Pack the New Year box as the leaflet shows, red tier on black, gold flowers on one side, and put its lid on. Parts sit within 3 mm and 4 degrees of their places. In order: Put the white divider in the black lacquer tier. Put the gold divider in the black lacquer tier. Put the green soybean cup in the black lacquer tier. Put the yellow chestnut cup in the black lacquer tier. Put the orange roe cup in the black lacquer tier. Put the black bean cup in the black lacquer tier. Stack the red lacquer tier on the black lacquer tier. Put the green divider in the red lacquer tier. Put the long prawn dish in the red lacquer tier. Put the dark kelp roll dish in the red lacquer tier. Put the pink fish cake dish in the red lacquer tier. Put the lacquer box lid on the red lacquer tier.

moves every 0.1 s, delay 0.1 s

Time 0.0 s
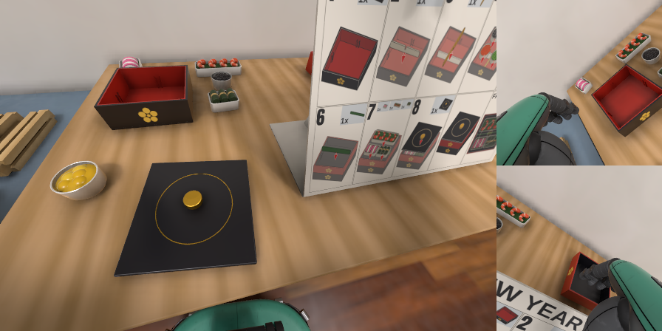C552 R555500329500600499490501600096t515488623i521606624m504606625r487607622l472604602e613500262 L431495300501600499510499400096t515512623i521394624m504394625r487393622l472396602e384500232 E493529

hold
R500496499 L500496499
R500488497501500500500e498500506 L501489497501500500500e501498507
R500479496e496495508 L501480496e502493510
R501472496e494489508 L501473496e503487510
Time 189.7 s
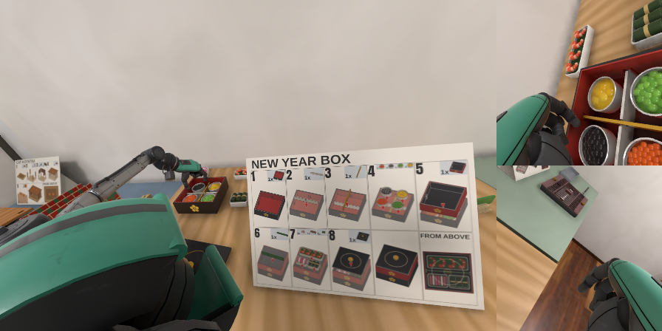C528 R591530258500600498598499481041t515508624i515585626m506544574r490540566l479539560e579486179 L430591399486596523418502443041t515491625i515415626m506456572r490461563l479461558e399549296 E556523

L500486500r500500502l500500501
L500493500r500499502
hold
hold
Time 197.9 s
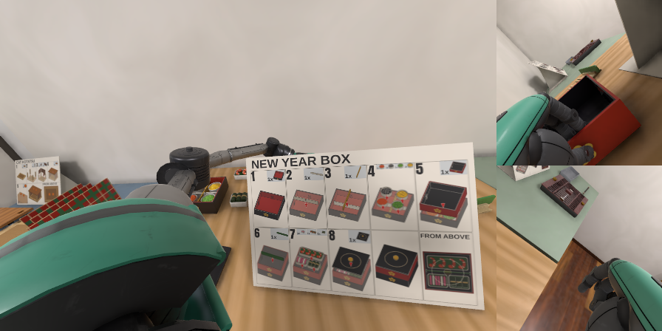C528 R590530258500600498598499481041t515508624i515585626m506544574r490540566l479539560e579486179 L554597380542590485417544533001t518463624i526446626m504448624r488450622l473448609e457545343 E556523

L500498500
hold
hold
L500490499t501469485i498520491l500499500
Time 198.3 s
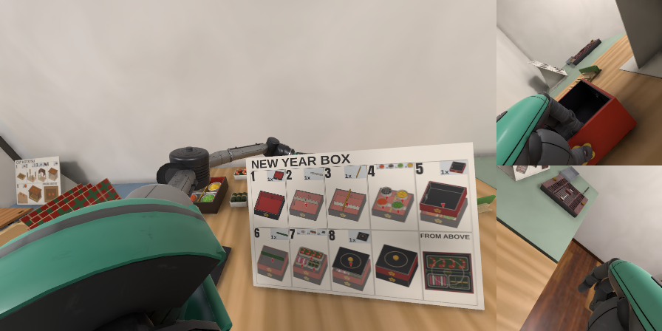C528 R590530258500600498598499481041t515508624i515585626m506544574r490540566l479539560e579486179 L555597380542590485417545533001t516462624i521444626m504448624r487451621l474449608e457545343 E556523

L500482499e495500499
L500478500e495501499
L499482500e496502499
L499487500t500469485i499519492l499499500
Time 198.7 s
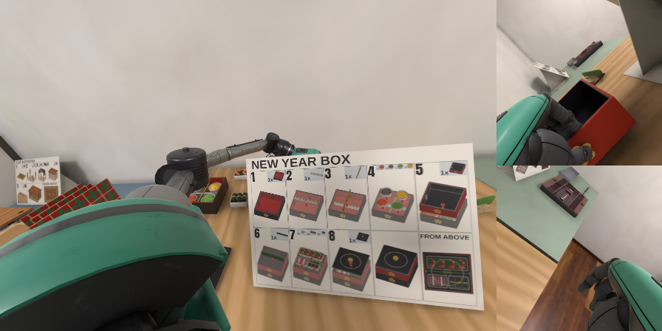C528 R591530258500600498598499481041t515508624i515585626m506544574r490540566l479539560e579486179 L555591380542590485417544533001t516462624i520444626m504448624r487452621l474448608e456546342 E556523

L499493500500500498500
hold
hold
hold
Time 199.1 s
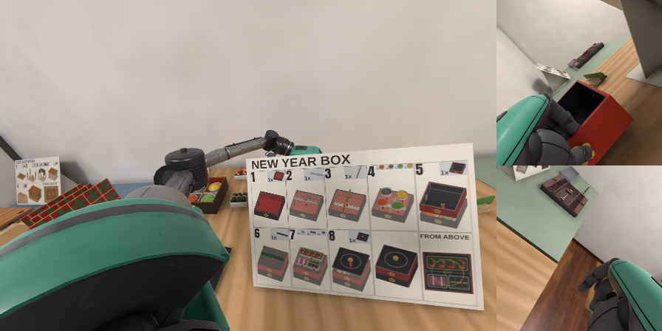C528 R591530258500600498598499481041t515508624i515585626m506544574r490540566l479539560e579486179 L555589380543589485417545533001t516462624i517444626m504448624r487452621l473447608e455546342 E556523

L500488499
L500476499
L500460500t499469485m501505498
L500454499
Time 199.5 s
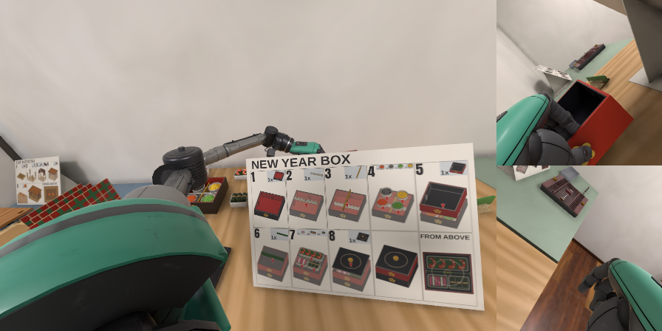C528 R591530258500600498598499481041t515508624i515585626m506544574r490540566l479539560e579486179 L555584380543589485417545533001t516462624i517444626m504448624r487452621l473447608e455545342 E556523

L500459500
L499470500
L499485500
hold
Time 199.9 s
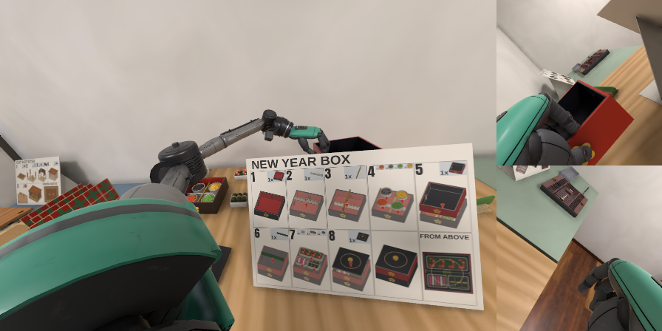C528 R591530258500600498598499481041t515508624i515585626m506544574r490540566l479539560e579486179 L555570380543589485417545533001t516462624i517444626m504448625r487452621l473447608e454541343 E556523

L500498499t498470485
hold
hold
B500500503
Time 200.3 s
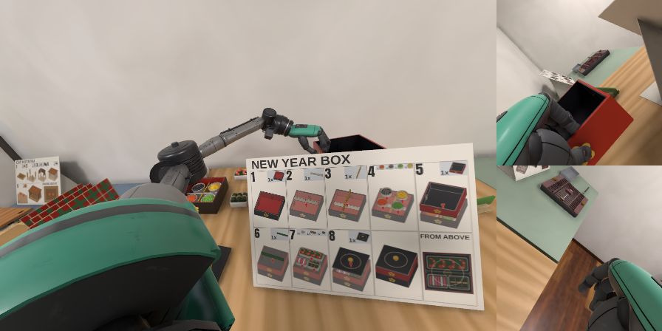C528 R591530258500600498598499481041t515508624i515585626m506544574r490540566l479539560e579486179 L555569380543589485417545533001t515462624i517444626m504448625r487452621l473447608e454541342 E556523

B501500511
B502501524
B503502537
B503503549
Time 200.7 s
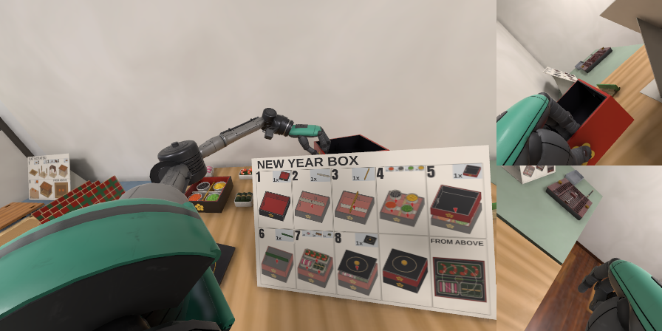C528 R591530258500600498598499481041t515508624i515585626m506544574r490540566l479539560e578486178 L555569380542589485417545534001t515462624i517444626m504448625r487452621l473447608e456541343 E556523

B503503560
Lt497470486i502520492 B504503569
B505503576
B505504581
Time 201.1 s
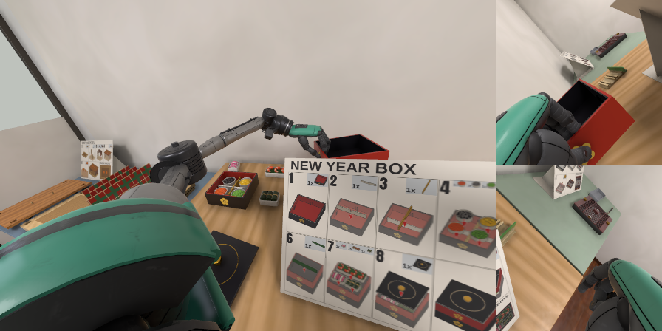C528 R591530258500600498598499481041t515508624i515585626m506544574r490540566l479539560e579486179 L555569380543589485417545533001t515463624i522445626m504448625r487451622l473447608e454541343 E556523

Lt497469485i498516493m500504498r502507496 B505504584
B505504584
B505503581
B505504577
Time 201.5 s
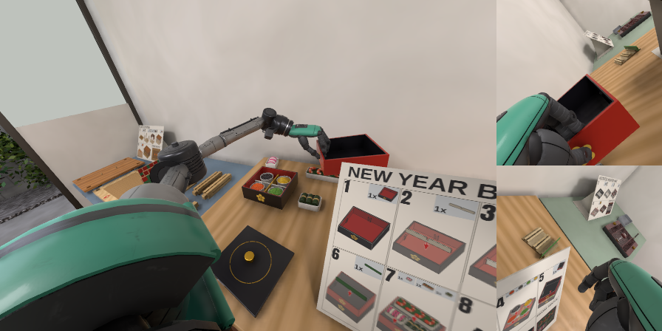C528 R591530258500600498598499481041t515508624i515585626m506544574r490540566l479539560e578486176 L555569380543589485417545533002t515463625i523446626m504448625r487450622l472446609e458541343 E556523

B505503571
B504503562
B503502551
B503502540
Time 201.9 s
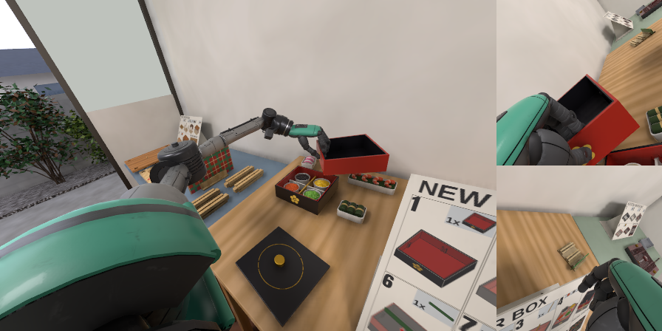C528 R591530258500600497598499481041t515508624i515585626m506544574r490540566l479539560e578486177 L555570380543589485417545533002t515463625i523446626m504448625r487450622l472446609e456541342 E556523

B502501527
L500498499 B501501513
hold
hold
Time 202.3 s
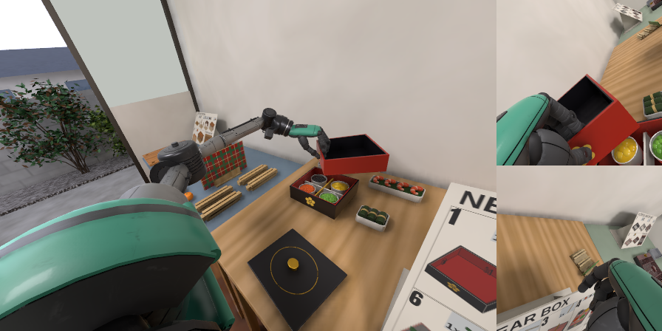C528 R591530258500600498598499481041t515508624i515585626m506544574r490540566l479539560e579486179 L555569380543589485417545533001t515463625i523446626m504448625r487450622l472446609e454541342 E556523

Lr502509496l501501500
hold
hold
L496499494500495500500
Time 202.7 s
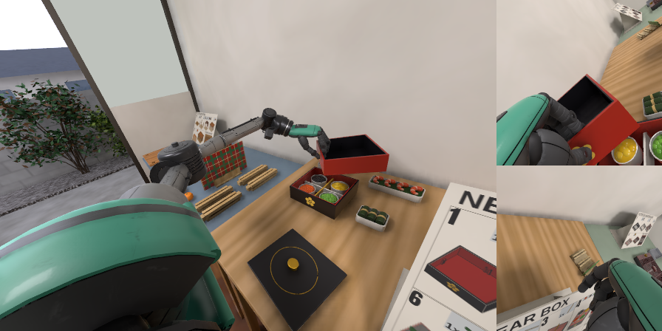C528 R591530258500600498598499481041t515508624i515585626m506544574r490540566l479539560e579486179 L555569380543589485417545533002t515463625i523446626m504448625r487450622l473446609e454541342 E556523

L493500489500490500500
L490501483501486500500
L488500481501484500500t498468485m500503499
L488501479501482500500
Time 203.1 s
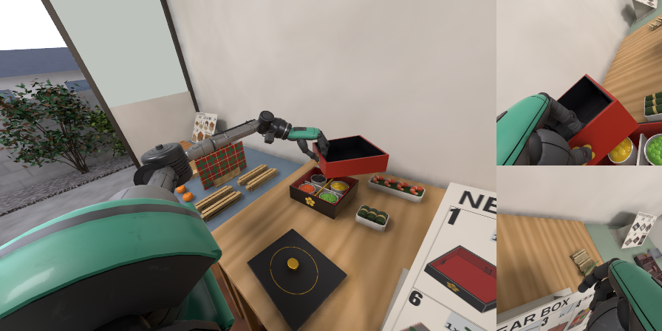C528 R591530258500600498598499481041t515508624i515585626m506544574r490540566l479539560e579486179 L551570375543590493412543519002t515463625i523446626m504447625r487450622l473446609e441540339 E556523

L488501479500482500500
L489501478500483500500
L489501479500483500500
L489501479501483500500
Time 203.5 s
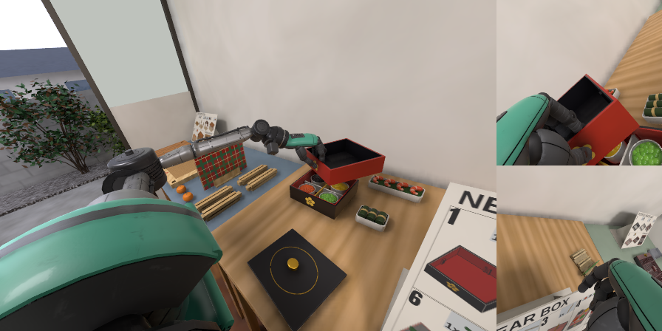C528 R591530258500600498598499481041t515508624i515585626m506544574r490540566l479539560e579486179 L547572367541591504409541497002t515463625i523446626m504447625r487450622l473446609e429538333 E556523

L489500478501482501500
L489500478501482501500
L490500479500483500500
L491501483500486500500
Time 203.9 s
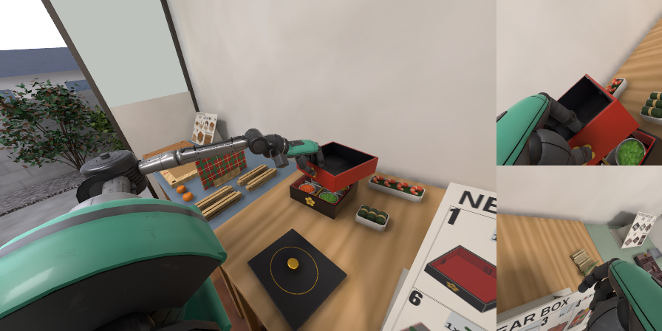C528 R591530258500600498598499481041t515508624i515585626m506544574r490540566l479539560e579486179 L542573359537592515411539475002t515463625i523446626m504447625r487450622l473446609e421536328 E556523

L493500487500489500500
L496499493501493500500
Li497517493r502509495l500502499
hold
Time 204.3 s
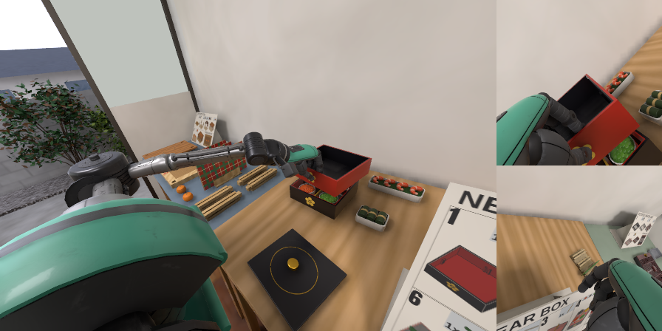C528 R591530258500600498598499481041t515508624i515585626m506544574r490540566l479539560e579486179 L540573356534592519414539466002t515463625i523446626m504447625r487450622l473447609e419536326 E556523

hold
hold
hold
L499499500i496517492m501502499r503509495l501501500
hold
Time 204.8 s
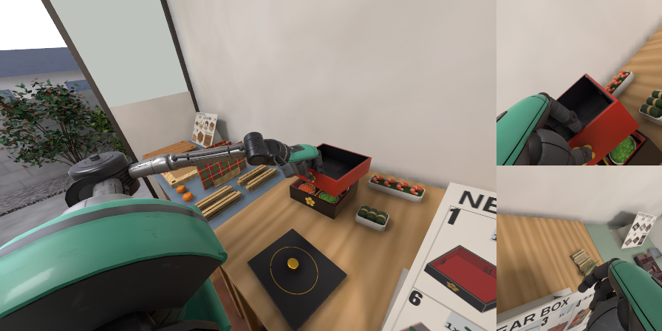C528 R591530258500600498598499481041t515508624i515585626m506544574r490540566l479539560e579486179 L540573356534592519414539466002t515463625i525446626m504448625r487451622l473447608e419536326 E556523

hold
Lt498467484i492517491
hold
hold
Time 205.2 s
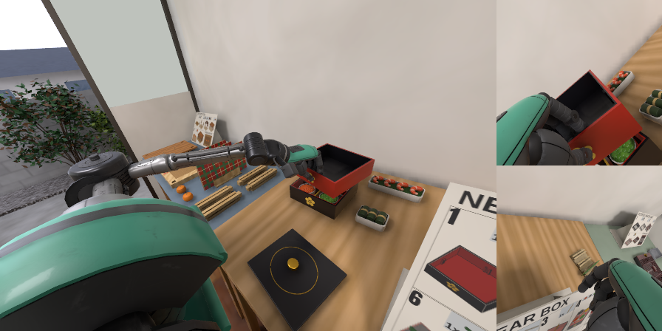C528 R591530258500600498598499481041t515508624i515585626m506544574r490540566l479539560e579486179 L540574356534592519414538466002t515464625i526447625m505448625r488450622l473446609e419536326 E556523

L500498500500496500500
L500498501499492500500t499467484i494518491l502503499
L501498501498489500500
L501498501497487499500
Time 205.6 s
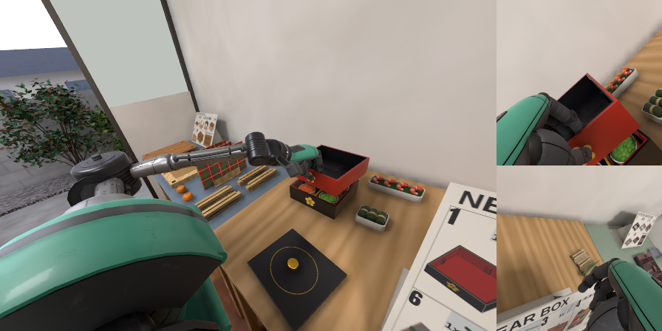C528 R591530258500600498598499481041t515508624i515585626m506544574r490540566l479539560e579486179 L540574357531593520417537458002t514463624i522445626m505447625r488451622l474448609e420536327 E556523

L501498501498488499500t501468485i498518492
L500498501499491500500
L500498500500495500500
Ll499500500
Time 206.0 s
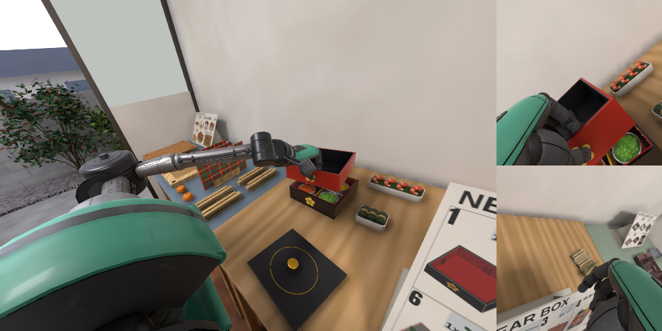C528 R591530258500600498598499481041t515508624i515585626m506544574r490540566l479539560e579486179 L540574357529594521424535446002t514463624i521445626m505447625r488451621l474449608e423537329 E556523

hold
L499498500
hold
L499495500501503500500
L499489499503507499500
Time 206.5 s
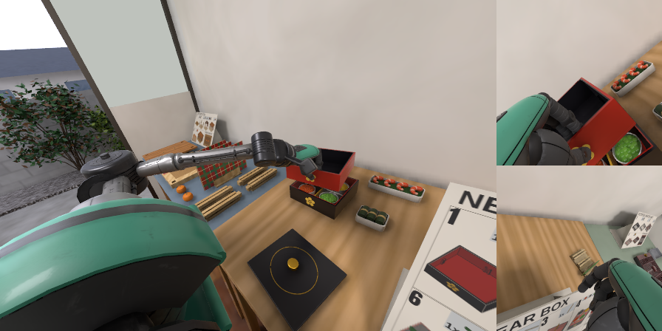C528 R591530258500600498598499481041t515508624i515585626m506544574r490540566l479539560e579486179 L541574357529594521424535446002t514463624i521445626m505447625r488451621l473448608e423537329 E556523

L499491498504510499500
L498502497504511499500
L498510498503508499500t502469485
L499507499
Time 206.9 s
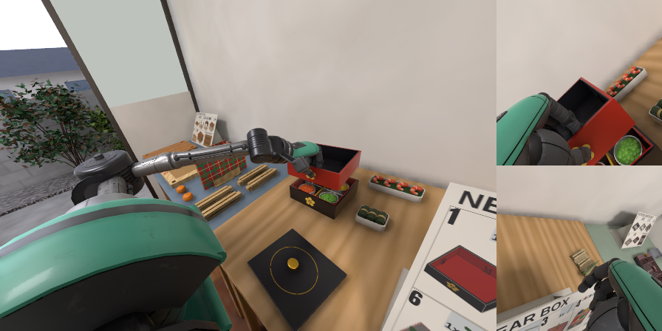C528 R591530258500600498598499481041t515508624i515585626m506544574r490540566l479539560e579486179 L540573357532593520417537458002t514463624i521445626m505447625r488451621l473448608e420536327 E556523

L500501499501501499500
hold
hold
L500502500
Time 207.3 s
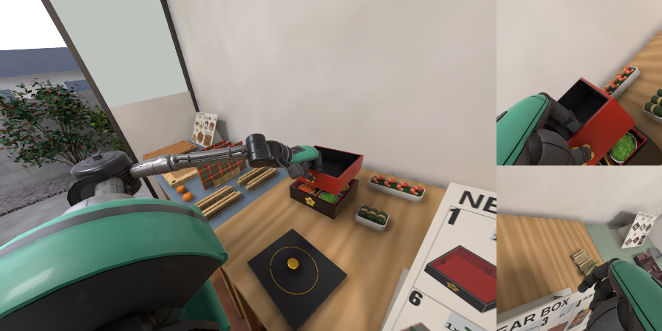C528 R591530258500600498598499481041t515508624i515585626m506544574r490540566l479539560e579486179 L540574356532593520417538460002t514463624i521445626m505447625r488451621l473448608e420536327 E556523

L500507500502501499500
L500511500503501499500
L500511500
L500509500503500499500
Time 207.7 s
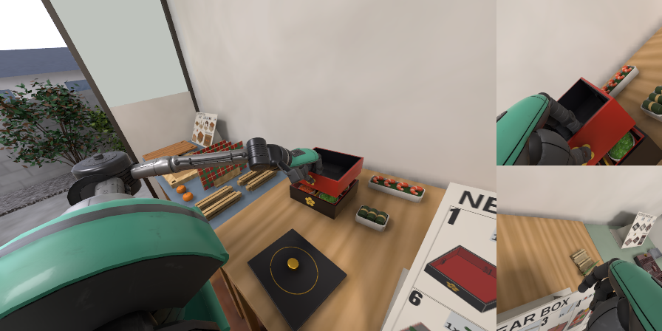C528 R591530258500600498598499481041t515508624i515585626m506544574r490540566l479539560e579486179 L540578357533592521416539461002t514463624i521445626m505447625r488451621l473448608e420536327 E556523

L500509500503500499500
L500508500
L500506500t503468485
L500505500
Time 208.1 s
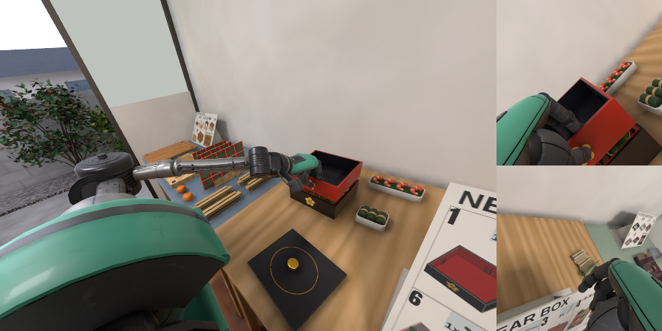C528 R591530258500600498598499481041t515508624i515585626m506544574r490540566l479539560e579486179 L541582357533591524417540462002t515463624i521445626m505447625r488451621l473448608e421536327 E556523

L499504499
L499502497
L499499494e500504499
L499498492
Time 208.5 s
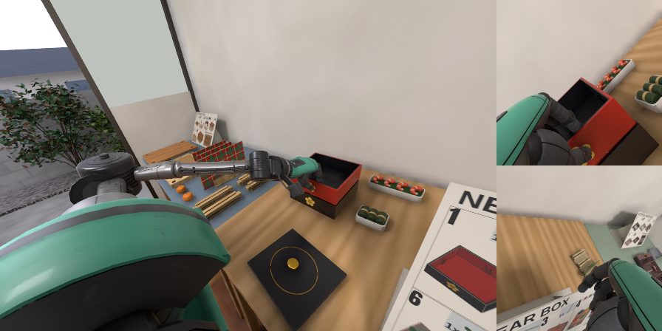C528 R591530258500600498598499481041t515508624i515585626m506544574r490540566l479539560e579486179 L541584356533591523417540462002t515462624i521445626m505447625r488451621l473448608e420537327 E556523

L499498493
hold
L500500497499500500500
L500500498498500500500
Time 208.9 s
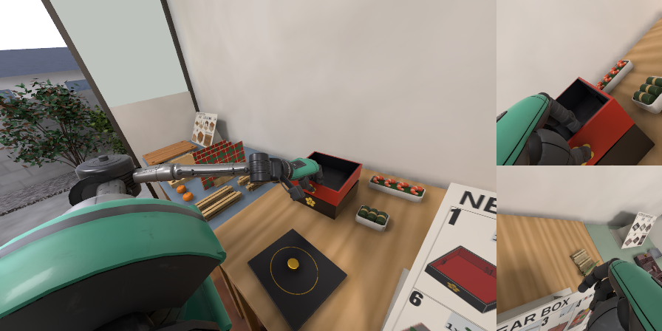C528 R591530258500600498598499481041t515508624i515585626m506544574r490540566l479539560e579486179 L540584355533591524417540462001t515462624i521444626m505447625r488452621l473448608e420537327 E556523

L500500499498500500500
L500501499498501500500
L500501500498500500500
L500501501498500500500
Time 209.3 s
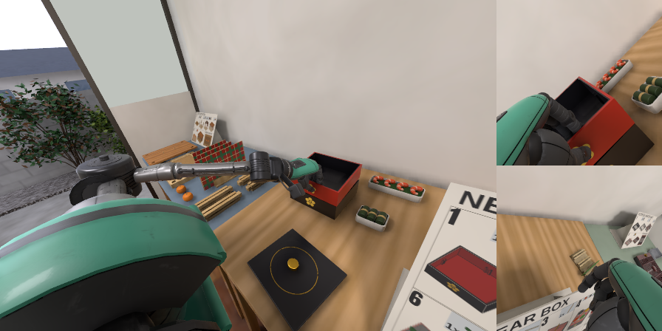C528 R591530258500600498598499481041t515508624i515585626m506544574r490540566l479539560e579486179 L540584355532592521416539461001t515462624i521444626m505447625r488451621l473448608e420537327 E556523

L501501502498500500500t503476490i499514494m500502499r501506497
Lt501492498i500505499m500501500r500502499
L500500500t500501500i500499500m500499500r500499500l500499500
Li500499500r500499500l500498500
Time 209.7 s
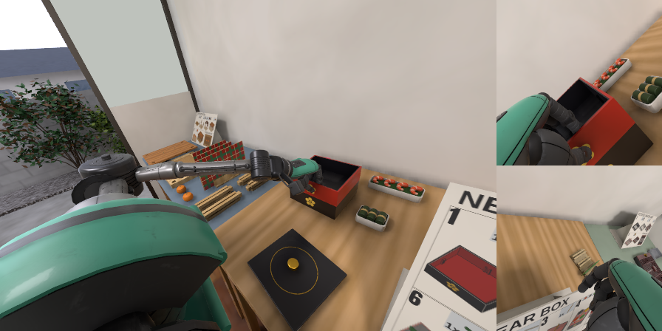C528 R591530258500600498598499481041t515508624i515585626m506544574r490540566l479539560e579486179 L541585356532593519416537460003t515463625i521444626m505447625r488451621l473448608e421537328 E556523

Lt500501499i500499499m500498499r500498500l500497500
Lt500501500i500498500m500497500r500498500l500497500
Lt500505499i500495499m500493500r500493500l500494500
Lt500510500i500491500m500489501r500488500l499491501
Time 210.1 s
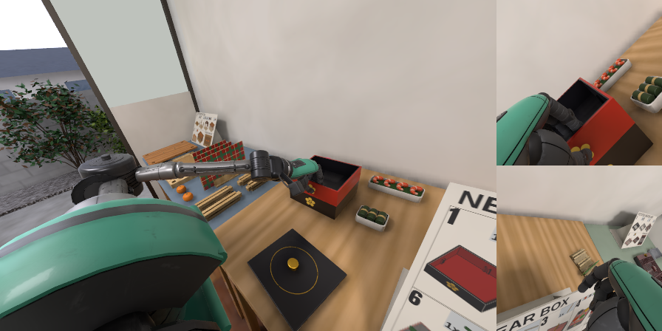C528 R591530258500600498598499481041t515508624i515585626m506544574r490540566l479539560e579486179 L541585356532593519416538460007t515465624i521441626m505445625r488449622l473446608e421537328 E556523

Lt500508500i500493500m500491500l500492501
Lt500504500i500496500r500491500l500491500
hold
Lr500497500l499496500
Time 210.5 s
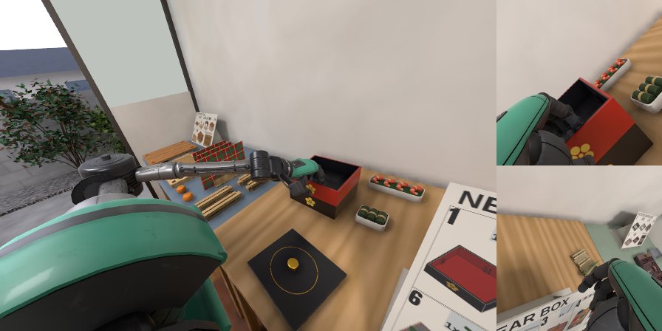C528 R591530258500600498598499481041t515508624i515585626m506544574r490540566l479539560e579486179 L541585356532593519416538460025t515473624i521433626m505434625r488435621l473434609e421537328 E556523

hold
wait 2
Ri500501500m500500501
Rt500495501i501506501m499501512r500499505l500499501
Rt500488500i503510500m498510532r499502527l502497513
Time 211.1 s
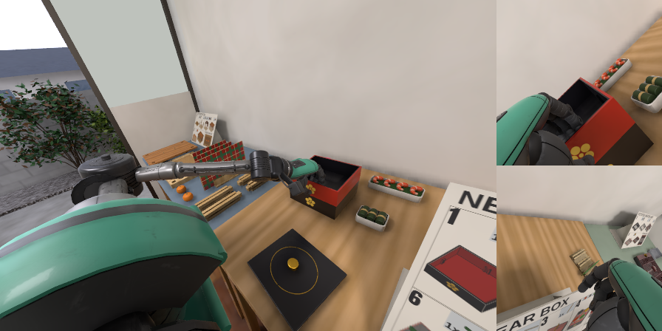C528 R591530258500600498598499481041t515508625i515586626m506544575r490540566l479539560e579486179 L541585356532593520416538460025t515473624i521433625m505434625r488434622l472432609e421537328 E556523

Rt500483499i505516499m498539546r497528550l499509538
Rt500485498i505512499m498559537r498554549l493542546
Ri503508499m500550517r498562526l491562528
Ri501504499m500523502r500534506l495553504
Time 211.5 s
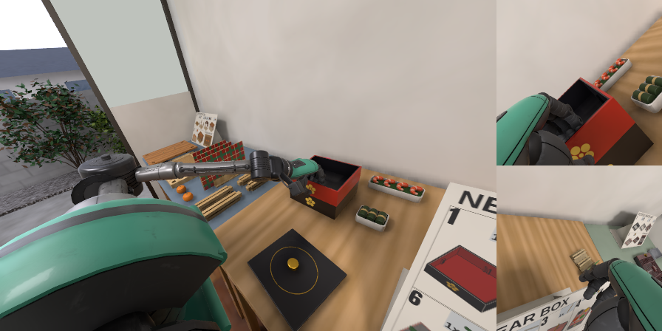C528 R591530258500600498598499481096t515489623i521603625m504598626r487588624l473576610e579486179 L541585356532593520416538460025t515473624i521433625m505434625r488434622l472432609e421537328 E556523

Rm500509499r500517498l499526494
Rr500508498l500510495
R500494500500499500500t500505501i500494501m500495500r500499498l501492503 L500495500
R501485499500496500500t500510501i500488501m500488500r500490499l501494503 L500487500
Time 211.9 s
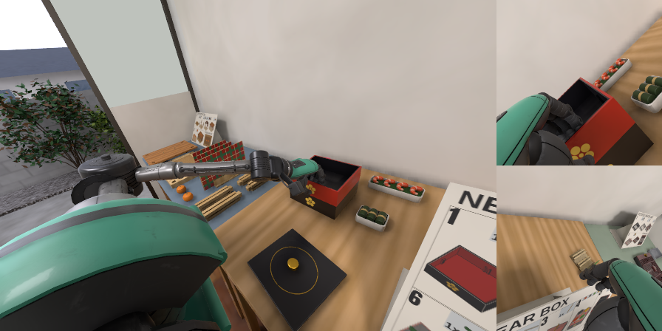C528 R591530258500600498598499482096t515489623i521604625m504604625r487604622l472601604e579486179 L541584356532593519416538460025t515473624i521433625m505434625r488434622l472432609e421537328 E556523

R507478497500493500500t500514501i500488501m500488500r500489500 L500477501
R516475493500490499500t500513500i500489500m500488500r500488500l500495502 L499468501
R526483490500488499500t500512500i500489500m500488500r500488500l500492503 L499467505499499502500
R534496487500486499500t500512500i500489500m500488500r500488500l500492502 L499475510496497506500
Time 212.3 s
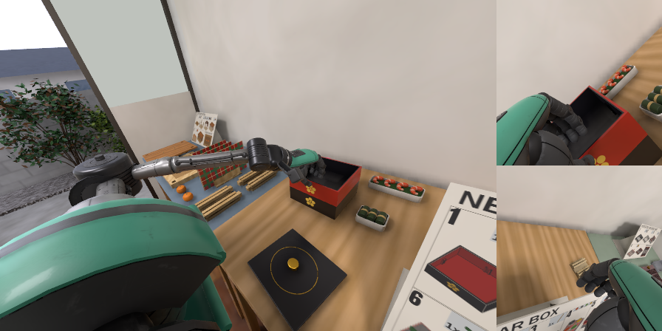C528 R596521256501600498600499494066t515506624i521587626m504587625r487588622l472592608e580487174 L540574357532593519416537460025t515473624i521433625m505434625r488434622l472432609e420536327 E556523

R541509486500486500500t500512500i500489500m500488500r500488500l500489501e513518472 L499485516493495510500
R547516484500486500500t500511500i500488500m500488500r500488500l500488500e513522470 L498493519492494512500
R550518483500486499500t500509500i500488500m500488500r500488500l500489500e512524471 L497497521491494513500
R551519482500486499500t500509500i500489500m500490500r500489500l500489500e512527472 L496500522491494513500
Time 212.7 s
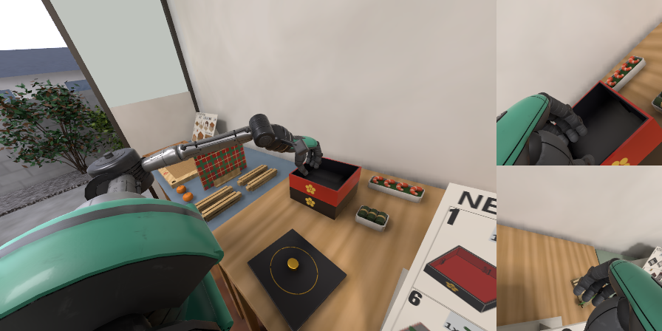C528 R614526249501600497599499514038t515520625i521572626m504572625r487573622l473577609e585495163 L539570364516598511415519450025t515473624i521433625m505434625r488434622l472432609e427537332 E556523

R550517482501486499500t500509500i500494500m500495500r500495500l500495500e510526475 L497499520492495512500
R550518481501486499500t500501499i500497499r500497500l500494500e508525477 L498500516494495510500
R549519479500486499500t500505499i500495499m500497500 L498500510496497507500
R549519477500486499500t500499500i500499500m500499500 L499500505
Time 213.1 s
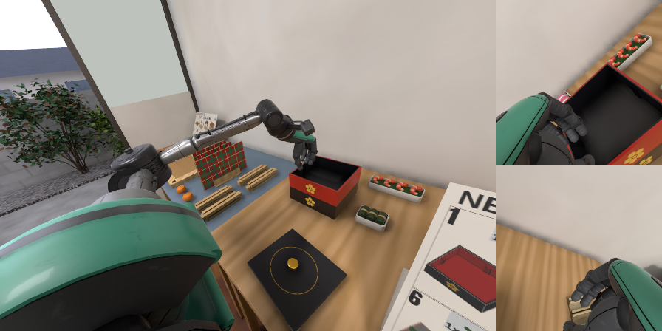C528 R634534242502600498594499533025t515526624i521565625m504566625r487566622l472569609e589506153 L537570370502600502417503444025t515473624i521433625m505434625r488434622l472432609e435538336 E556523

R547520474500486499500t500504500i500498500
R545520471501486499500t500500501i500502501
R542521469501486499500t500502500i500499500m500499500e499519482
R540521466501487499500i500501500m500499500
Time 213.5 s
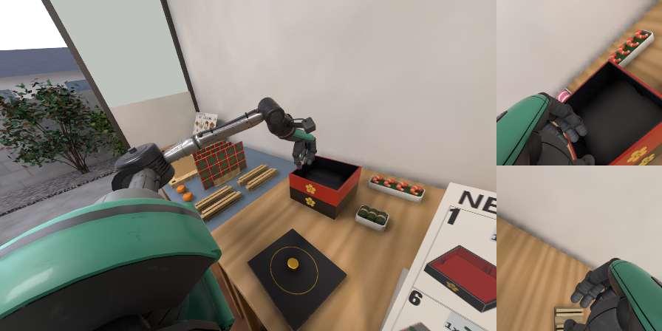C528 R652542231503600499586498551022t515528624i521565626m504566625r487566622l472568609e590515146 L537570370501600502417502444025t515473624i521433625m505434625r488434622l472432609e435538337 E556523

R538521464500487499500
R536521462500486499500
R535523462500486499500t500499500
R534526462500485499500
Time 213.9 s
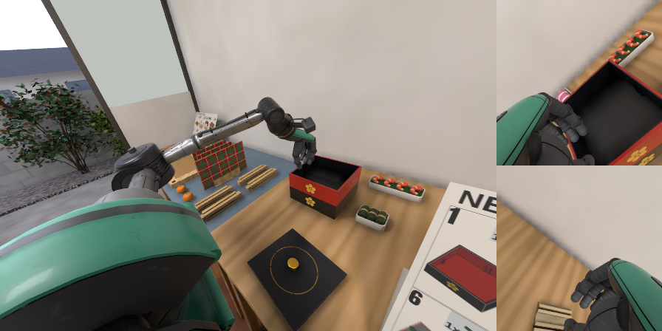C528 R667551216503600500575498567021t515529624i521565625m504565625r487566622l472568609e589522142 L537570370501600502417502444025t515473624i521433625m505434625r488434622l472432609e435538336 E556523

R531531465500484499500
R527536469500483499500
R522542475500484499500e505512504
R517548481500485499500e507512508
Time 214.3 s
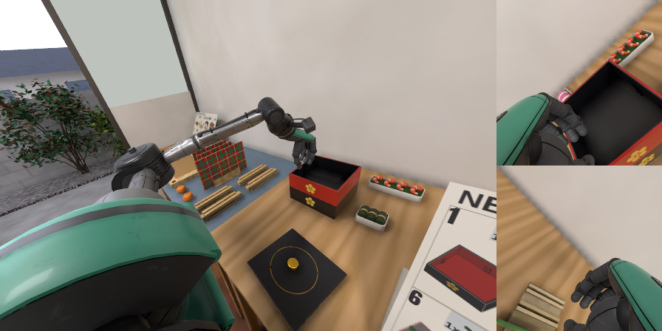C528 R677563205503600501560497580022t515528624i521565625m504565625r487566622l472568609e591526142 L537570370501600502417502444025t515473624i521433625m505434625r488434622l472432609e435538337 E556523

R511551487500486500500
R506552493500487500500
R502544498500489500500
R500532499500492499500
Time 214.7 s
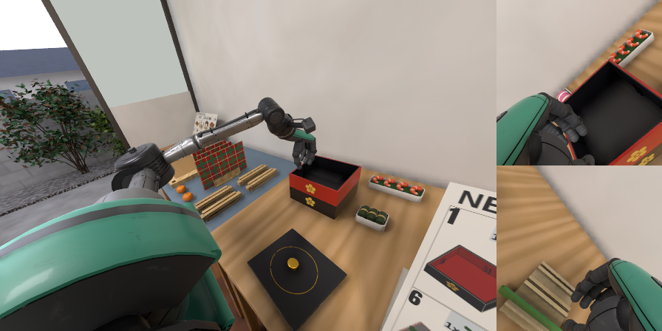C528 R681585200503600502542497591022t515528624i521565625m504565625r487566622l472568609e594534146 L537570370501600502417502444025t515473624i521433625m505434625r488434622l472432609e435538336 E556523

R500518500
R500507500501498499500
hold
R499500500500500500500
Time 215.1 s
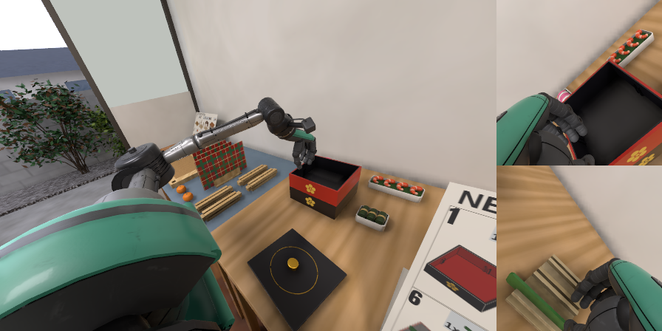C528 R681590200504600503538496592022t515528624i521565625m504565625r487566622l472568609e595536147 L537570370501600502417502444025t515473624i521433625m505434625r488434622l472432609e435538336 E556523

hold
hold
R498509500500500501500
R497519501t500502500i500497500m500498500r500497500l500497500
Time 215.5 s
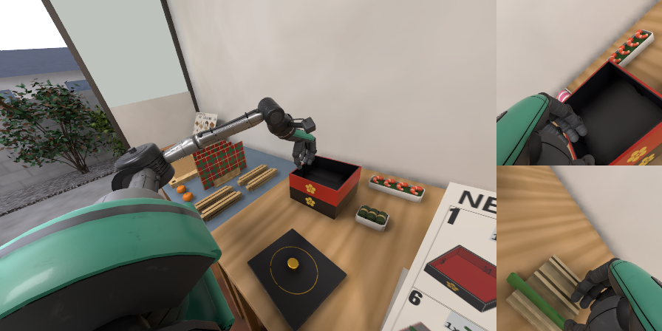C528 R680591201503600503539496592022t515528624i521565625m504565625r487566622l472568609e595536147 L537570370501600502417502444025t515473624i521433625m505434625r488434622l472432609e435538336 E556523

R497525501500499501500t500503500i500498500m500499500
R499522501t500508498i500496499m500497499
R499514500t500501500i500499500m500499500
Rt500505499i500497499m500498499
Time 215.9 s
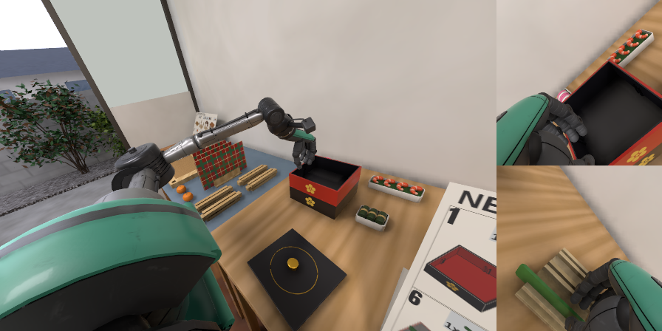C528 R679600201502600503538497593014t515533623i521562625m504562625r487563622l472565609e595539148 L537570370501600502417502444025t515473624i521433625m505434625r488434622l472432609e435538336 E556523

Rt500498501i500501500m500500501
R500499500t500501500i500499500m500499500r500495500l500495500
Rt500499501i500500501m500499500r500498500l500497500
Rt500503501i500497501m500495500r500495500l500494500
